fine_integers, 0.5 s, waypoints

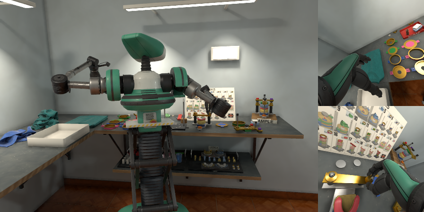R 312 -507 104, 1 1 -100, 66 -76 0, 17, tips 13 30 123, 24 61 125, 6 61 125, -10 42 56, -22 42 51. L 397 331 336, 0 1 -100, -100 -1 0, 96, tips 15 12 123, 21 -106 124, 4 -106 125, -13 -107 122, -28 -104 102. Base. Camera -1461 140 523, 97 -14 -19, -15 -99 -3
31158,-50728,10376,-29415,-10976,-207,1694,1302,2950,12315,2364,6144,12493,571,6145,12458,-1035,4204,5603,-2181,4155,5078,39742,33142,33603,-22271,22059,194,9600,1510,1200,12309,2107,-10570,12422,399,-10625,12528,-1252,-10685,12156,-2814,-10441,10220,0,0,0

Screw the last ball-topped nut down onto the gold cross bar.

31525,-50365,10336,-31240,2485,-139,244,1829,4493,11842,2176,5040,12103,542,5310,12093,-1011,4194,5659,-2136,4155,5062,39801,33239,33555,-22279,22067,186,9600,1510,1200,12309,2107,-10570,12422,400,-10625,12528,-1252,-10685,12156,-2814,-10441,10220,8,13,7
